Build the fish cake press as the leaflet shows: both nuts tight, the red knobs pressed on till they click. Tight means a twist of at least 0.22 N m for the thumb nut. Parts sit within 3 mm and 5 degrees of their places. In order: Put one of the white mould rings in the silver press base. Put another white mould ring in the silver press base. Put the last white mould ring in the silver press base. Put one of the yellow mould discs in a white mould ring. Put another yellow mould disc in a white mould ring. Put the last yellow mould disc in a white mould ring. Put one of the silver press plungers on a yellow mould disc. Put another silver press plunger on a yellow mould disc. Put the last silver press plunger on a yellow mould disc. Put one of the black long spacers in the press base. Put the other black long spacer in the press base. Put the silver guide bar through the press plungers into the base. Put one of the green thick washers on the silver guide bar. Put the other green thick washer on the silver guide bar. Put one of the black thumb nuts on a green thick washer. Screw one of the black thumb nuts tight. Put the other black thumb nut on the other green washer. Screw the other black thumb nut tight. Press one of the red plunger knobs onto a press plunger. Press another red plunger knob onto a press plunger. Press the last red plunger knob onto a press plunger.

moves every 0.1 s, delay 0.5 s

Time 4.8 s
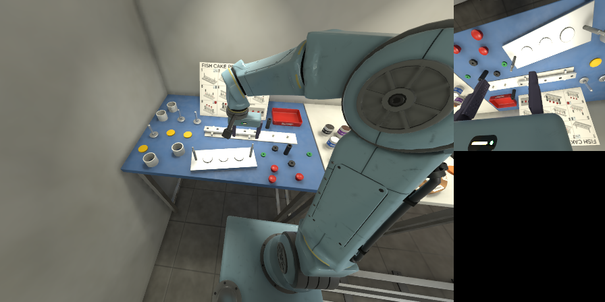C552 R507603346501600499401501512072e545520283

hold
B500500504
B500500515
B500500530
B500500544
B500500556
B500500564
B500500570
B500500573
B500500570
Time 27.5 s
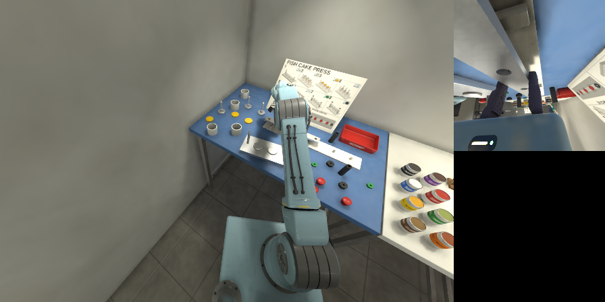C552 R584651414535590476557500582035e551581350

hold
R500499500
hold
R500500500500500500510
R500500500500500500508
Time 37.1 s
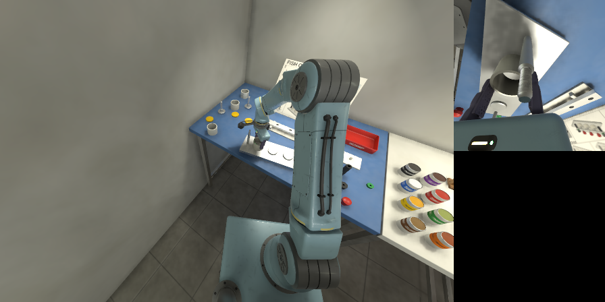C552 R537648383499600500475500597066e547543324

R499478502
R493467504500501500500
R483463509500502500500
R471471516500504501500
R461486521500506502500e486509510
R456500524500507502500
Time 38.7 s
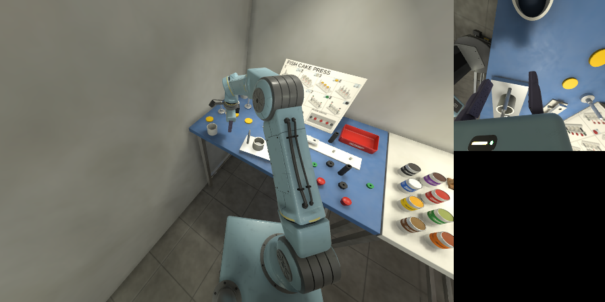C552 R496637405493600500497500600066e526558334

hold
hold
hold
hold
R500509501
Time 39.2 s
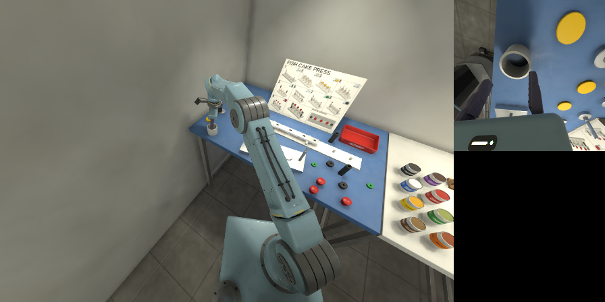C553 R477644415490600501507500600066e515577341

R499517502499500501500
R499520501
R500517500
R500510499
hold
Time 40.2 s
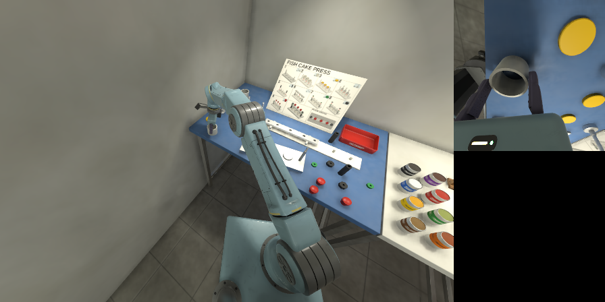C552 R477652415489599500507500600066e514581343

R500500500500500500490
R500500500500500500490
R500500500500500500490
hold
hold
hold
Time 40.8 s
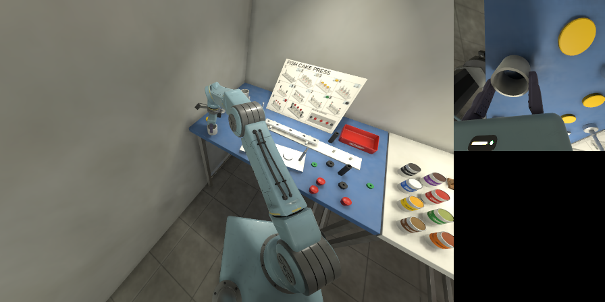C552 R477652415489599500507500600056e514581343

hold
R505489494
R511479487
R519478478500499500500e517459484
R525487471e521457482
R530492465e522456478
R532495462e522459476
R534497460e522463476
R534497460e522467476
R534497460
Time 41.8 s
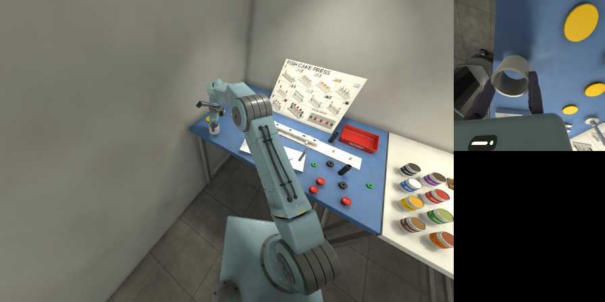C553 R483645408489599501506500600056e521564337

R535498461500499499500
R536498462
R537497463
R539497466
R542497469
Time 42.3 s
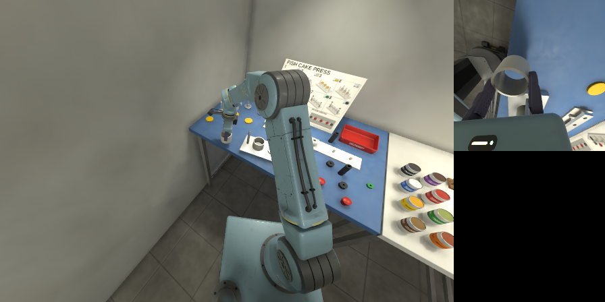C552 R501643387489599501507500600056e533545324

R545497474
R547497479
R549497486
R552496494
R552496503500499500500
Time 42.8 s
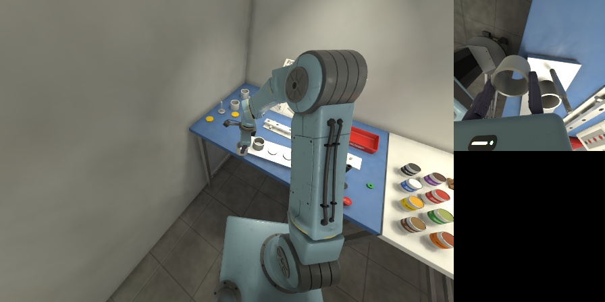C552 R522642368490599501506500600056e544533311

R551497510
R551498513
R551498514e526508507
R541503511e523509508
R527509508e516509509
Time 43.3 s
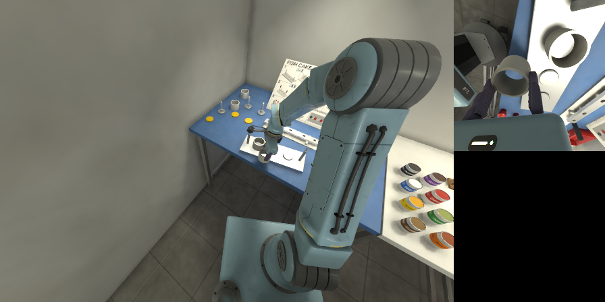C552 R549640360489599501506500600056e557530305

R513508505
hold
hold
hold
R498507499
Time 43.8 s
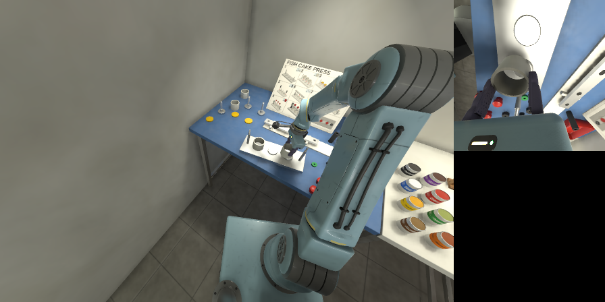C552 R573640367489599500505500600056e569534309

R498513499499500500500
R498515500
R499511500
R500506499
R500502500
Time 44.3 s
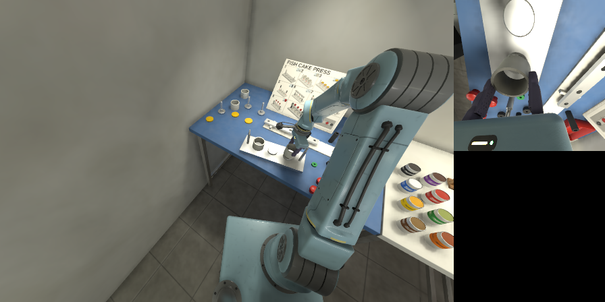C552 R575642367489599501505500600056e569535311

hold
hold
R500501500500500500510
R500501500500500500508
hold
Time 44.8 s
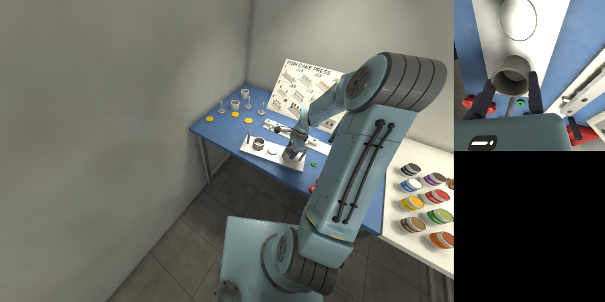C552 R575647367489599500505501600056e570537314

hold
hold
R500499501
R499490503
R498477506500501501500
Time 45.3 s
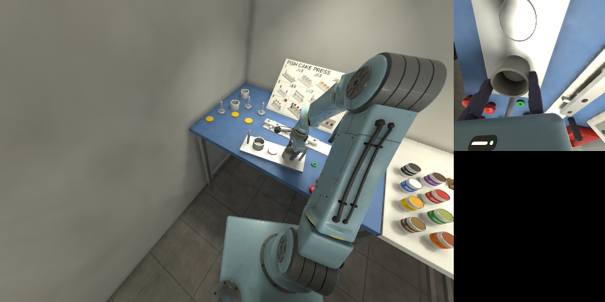C552 R575647367489599500505501600064e570537314

R492470514501505503503
R484472528501510506500
R476480540501514508500
R473493546502516509500
R472501548503517509500
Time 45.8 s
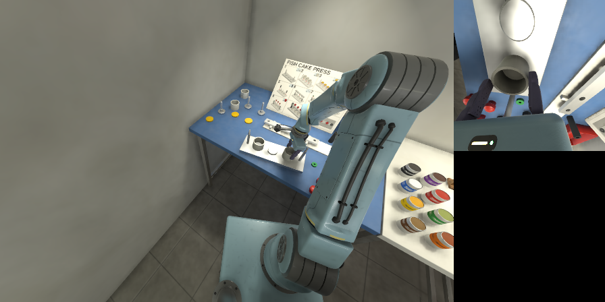C552 R574643369489599500505501600064e569536312

R471504550503517510500
R471504550504517509500
R472505549505517509500e496522524
R472505550506517509500e495523523
R473505550506517508500e491523522
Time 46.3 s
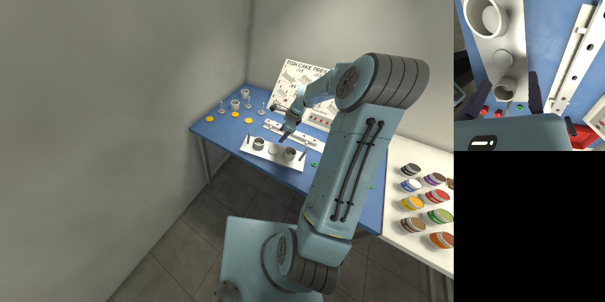C552 R560634392475596508534501594067e566540319

R472504550507518508500
R473504550507517508500
R474505550508517507500
R474505551508518506500
R474504550508517506500
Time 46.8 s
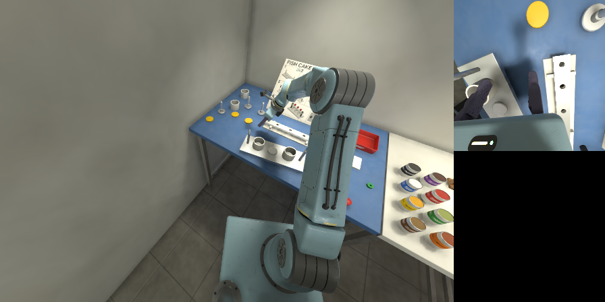C552 R546636416466591524559501581067e562552332

R475505550509517506500
R476506550509517505500
R477505547509517503500
R479506543509515503500
R483508534507512502500
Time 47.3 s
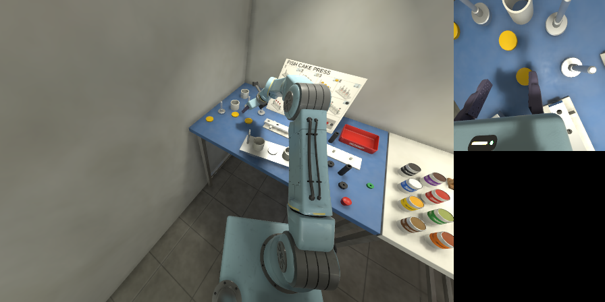C552 R530638446466581549583501555067e551567344

R489509523505508501500
R494505511
R499502504502501500500
hold
R500501500
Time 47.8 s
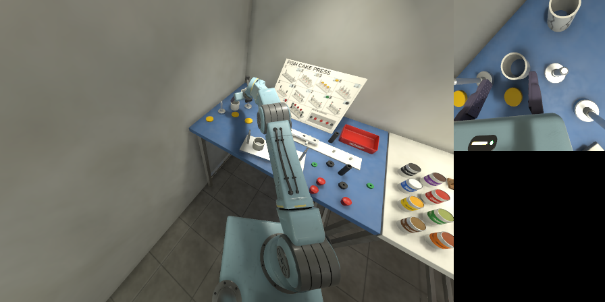C553 R518641467477571566595501532067e537592353

hold
hold
R499510501
R499518502500501500500
R499522502
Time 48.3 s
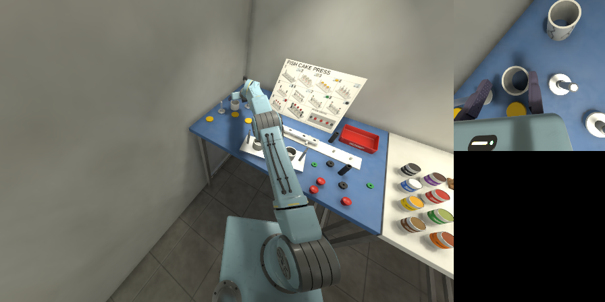C552 R517642469478570568595500530067e535597354

R499518501
R499511500
hold
R500500499
R500501500500500500460
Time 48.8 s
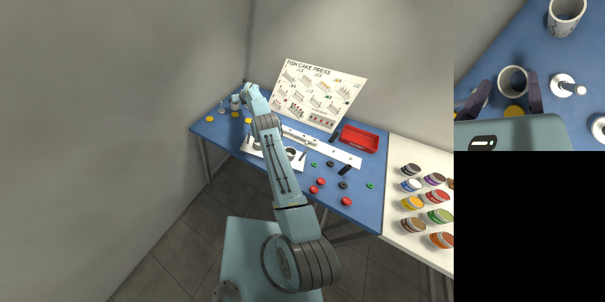C552 R517649470479570569596500529067e535601355

R500500500500500500460
R500500500500500500460
R500500500500500500460
R500500500500500500490
R500500500500500500490
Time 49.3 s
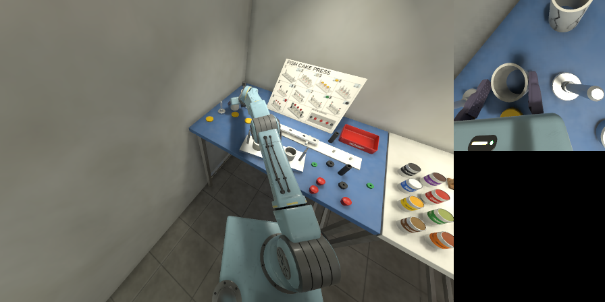C552 R516651470479570569596500529063e535603355

R500500500500500500490
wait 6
R501486496500499500500
R503472491500498500500
R506464482500495500500
R508467474500492500500
R511473466499488500500
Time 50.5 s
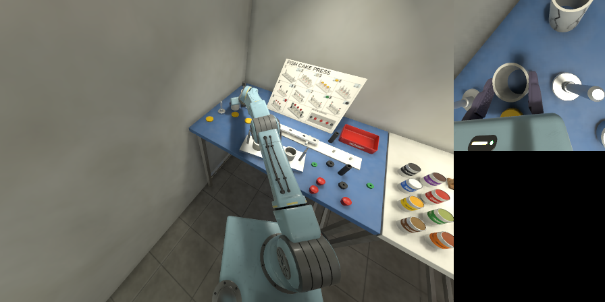C552 R516651470479570569596500529056e535603355

R514481459499484500500
R517488457500482500500
R517492455500481500500e553469479
R516494456499481500500e551479481
R517494456499481500500e548483479
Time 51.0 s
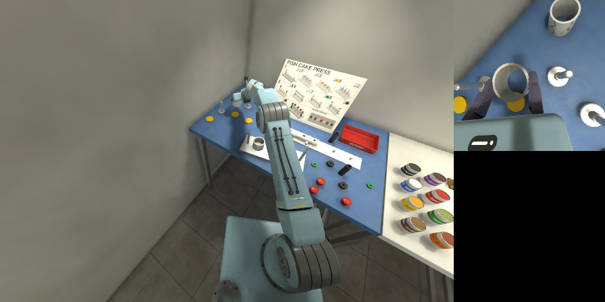C552 R520637461473569567592500538056e542576348

R518494456500481501500e541485479
R518495457500481501500e536487479
R519496456500481500500e534489479
R519496455499481500500e531490479
R518496456499481500500
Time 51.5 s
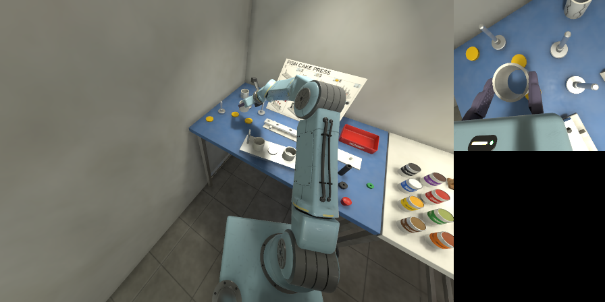C552 R529632437453570554575499567056e569560336

R519496456500481500500
R519496456500481500500
R520495455499481500500
R519497455499481500500
R520500456499482500500
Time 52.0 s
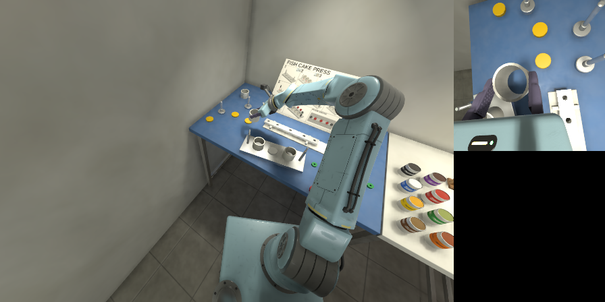C552 R540629410436570532544499590056e586553324

R519512460499483500500e520504487
R516526464500485500500
R511533476500490500500
R505531490499495500500
R502521498
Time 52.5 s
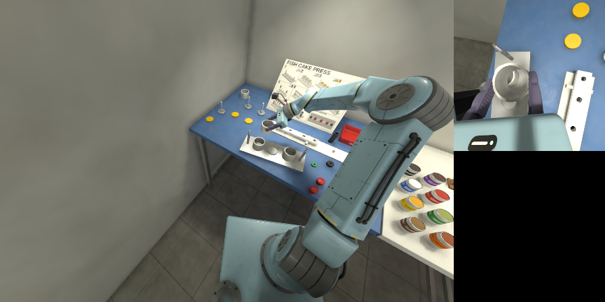C552 R549627389429570511514499599056e596549313

R501509500
hold
R500500500
hold
R500504499
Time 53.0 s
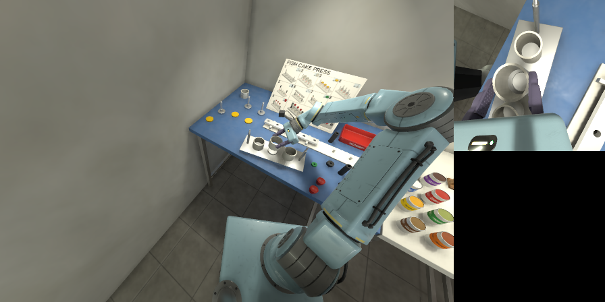C553 R555640376428570496495500600056e604555314

R499510499499500501500
R499511499
R500508499
R500507499
R500508500
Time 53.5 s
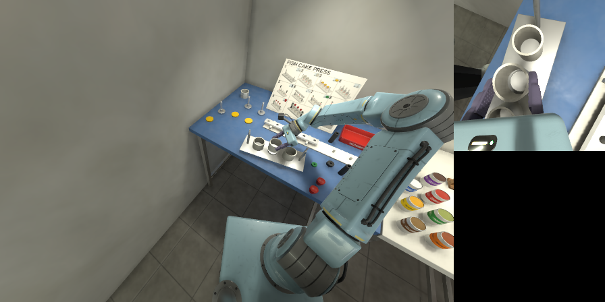C552 R555641376429570496495500600056e604555314

R500506500
hold
hold
R500502500501500500510
R500502500501500500508
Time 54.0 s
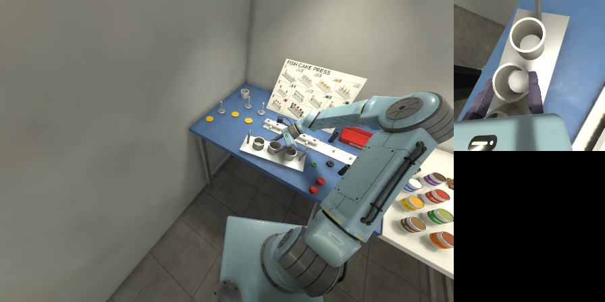C552 R555646375428569496495501600056e605559316

hold
hold
R500499500
R500498501
R500494503
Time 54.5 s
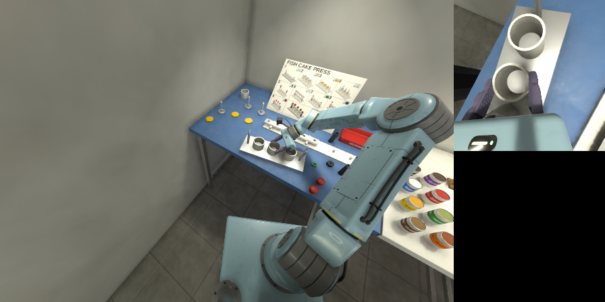C552 R555648375428569496495501600063e605559317

R499482504500501499500
R497473509500503498494
R493473520500508495500
R490482532499512492500e475486506
R488494537499514490500e472493514
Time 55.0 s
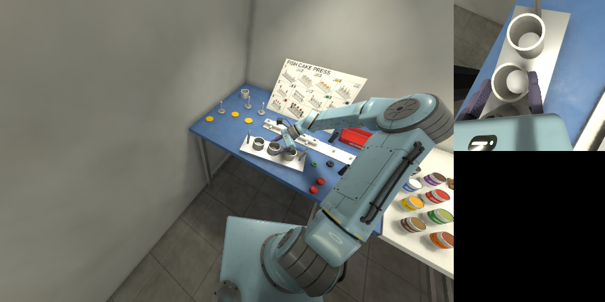C553 R555646376428569496495501600064e605559316

R488505538499515489500e470498519
R488511538498515490500
R488512537498515490500
R488512537497515490500
R488511538496515490500
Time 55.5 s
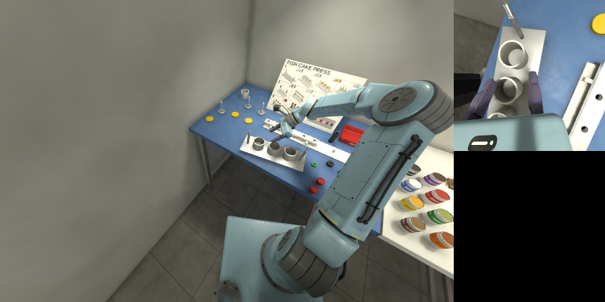C552 R551636388436577506511501599058e593551318

R489512537496515490500
R489513536495515490500
R488512537495515490500
R489513537495515490500
R489513536494515491500
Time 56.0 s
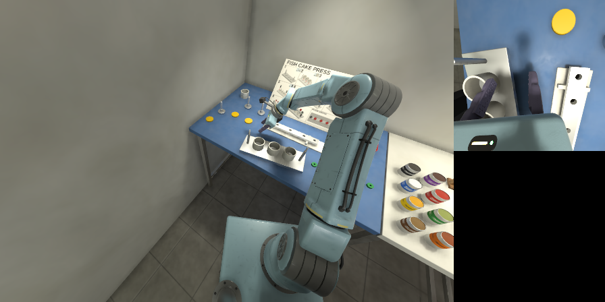C553 R543642410458589518541501591058e574554331

R490514533494514492500
R492514527495511493500
R494512518496507496500
R497508508498504498500
R500503502
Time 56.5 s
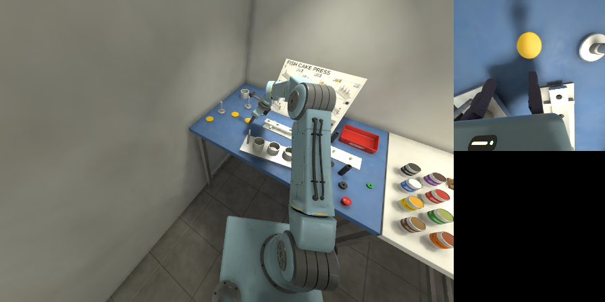C552 R538647428477596518562501578058e553568344

hold
hold
hold
R502507499
R503515499
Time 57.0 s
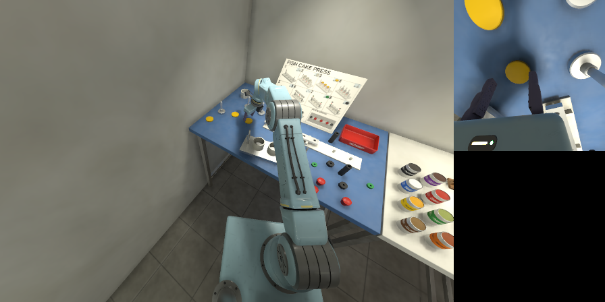C552 R534652437486598514571500570058e545582351

R502517499500499500500
R501513499
R500507499
R500503500
hold
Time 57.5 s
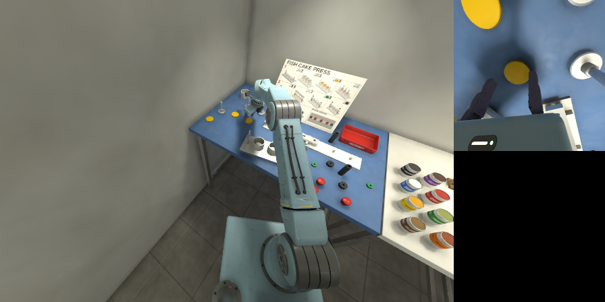C552 R535655436486598514571500570058e546583351

hold
R500500500500500500460
R500500500500500500460
R500500500500500500460
hold
hold
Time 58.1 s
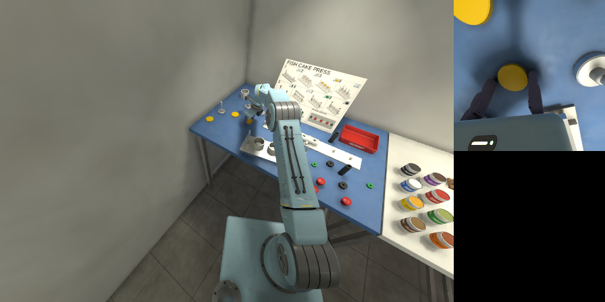C552 R536659436486598514571500571058e546585351

hold
R500500500500500500460
R500500500500500500490
R500500500500500500490
R500500500500500500490
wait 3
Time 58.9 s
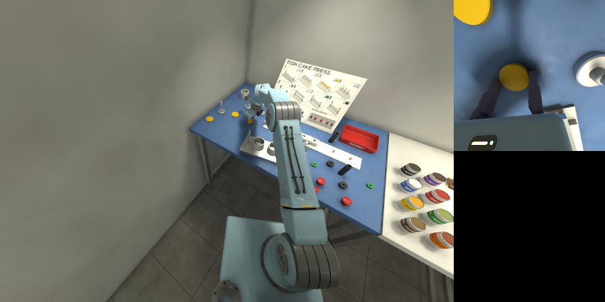C552 R536659436486598514571500571047e546585351

hold
R502489495500499500500
R506478487500496500500
R513473475500493500500e515460483
R519478465500490500500
R522482460500487500500
R522486458500487500500
R524488457499487500500
R524488457499487499500
R524488457500487499500
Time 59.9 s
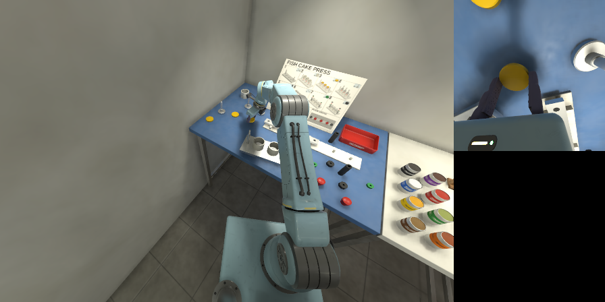C553 R540650428485598514565500576047e552569344

R524489456499487500500
R525488456499487500500
R524489457499487500500
R524489456500486500500
R525490457500486500500
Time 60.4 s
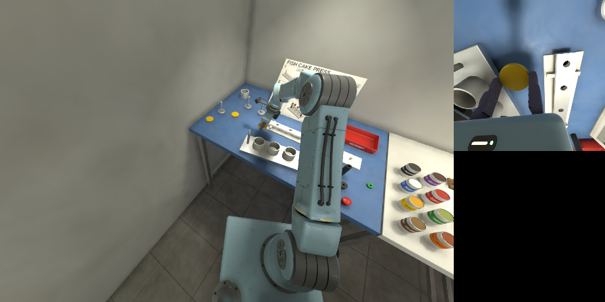C552 R553643405483598510545499589047e562549329

R525493456499487500500e517484470
R523498459499488500500
R517507471499491500500
R509515485500495500500
R503512495
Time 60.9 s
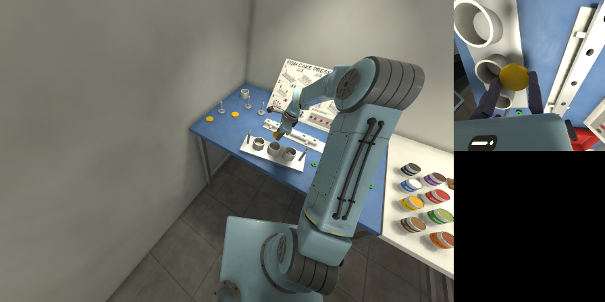C552 R566637382480598505521499598047e571537313

hold
hold
hold
R501505500499500500500
R501509499498500500500
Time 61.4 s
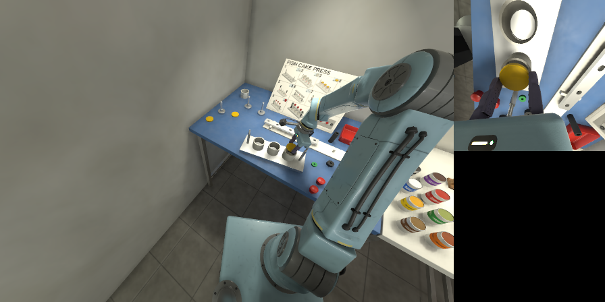C553 R575640366480598502505499600047e577535306

R501509500
R500506500
hold
hold
hold
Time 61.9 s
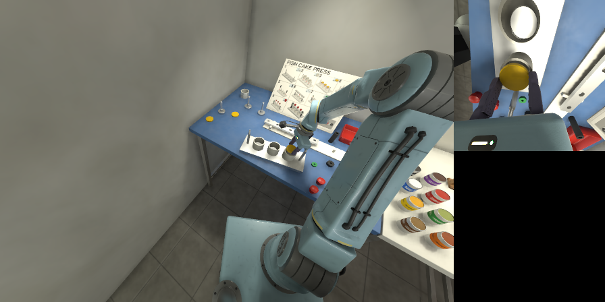C553 R575642366480598500505501600047e578536308

R500501500500500500510
R500501500500500500508
hold
hold
R500500501
R500499502
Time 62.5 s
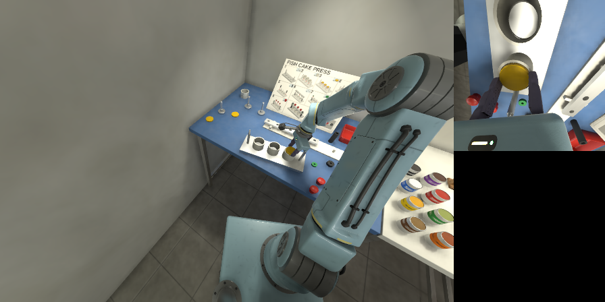C552 R575643366480598500505501600047e578536309

R498492505500501500500
R494482509500503501500
R486479519500507502503
R477486532500513503500
R470497542501516504500
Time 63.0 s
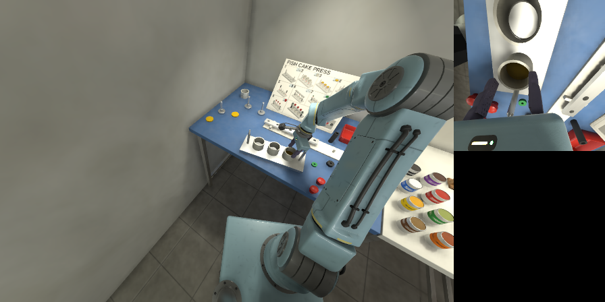C552 R575643366480598500505501600055e578536309

R469504544502517505500
R469507544502517505500
R469509544502517505500
R468509545502518504500e487520526
R470509544503518504500e485520525
